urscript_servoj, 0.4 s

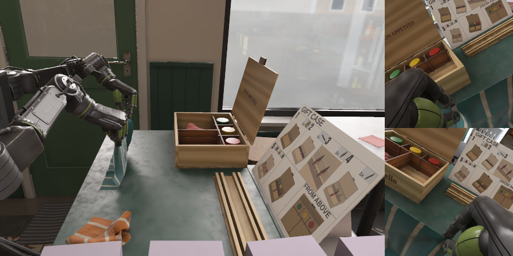R joints 91 36 -75 121 57 -82 84, 468 -32 975, 11 26 -96, 99 9 13, 0, tips 11 42 123, 17 50 125, 6 45 63, -10 43 56, -22 42 51. L joints 91 63 -74 125 68 -69 65, 470 173 978, 11 -26 -96, -99 8 -14, 0, tips 16 -39 125, 18 -52 126, 6 -45 63, -10 -43 56, -22 -41 51. Torso joints 310. Base. Camera 614 -832 1347, 9 92 -38, 100 -8 4
servoj([1.5944, 0.6280, -1.3170, 2.1197, 0.9950, -1.4275, 1.4643]) # right
rq_move(255) # right
set_thumb([0.011, 0.042, 0.123]) # right
set_index([0.017, 0.050, 0.125]) # right
set_middle([0.006, 0.045, 0.063]) # right
set_ring([-0.010, 0.043, 0.056]) # right
set_little([-0.022, 0.042, 0.051]) # right
servoj([1.5851, 1.0928, -1.2853, 2.1871, 1.1829, -1.2102, 1.1372]) # left
rq_move(255) # left
set_thumb([0.016, -0.039, 0.125]) # left
set_index([0.018, -0.052, 0.126]) # left
set_middle([0.006, -0.045, 0.063]) # left
set_ring([-0.010, -0.043, 0.056]) # left
set_little([-0.022, -0.041, 0.051]) # left
set_torso([0.310])
set_base([0.000, 0.000, 0.0000])

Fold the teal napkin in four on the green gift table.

servoj([1.5533, 0.6233, -1.3414, 2.0560, 0.9472, -1.3684, 1.4243]) # right
rq_move(254) # right
set_thumb([0.017, 0.058, 0.117]) # right
set_index([0.021, 0.030, 0.116]) # right
set_little([-0.021, 0.042, 0.051]) # right
servoj([1.5709, 1.0667, -1.3437, 2.1213, 1.1377, -1.1452, 1.1187]) # left
set_thumb([0.017, -0.059, 0.117]) # left
set_index([0.020, -0.034, 0.118]) # left
set_ring([-0.010, -0.042, 0.056]) # left
set_base([0.000, 0.000, -0.0002])
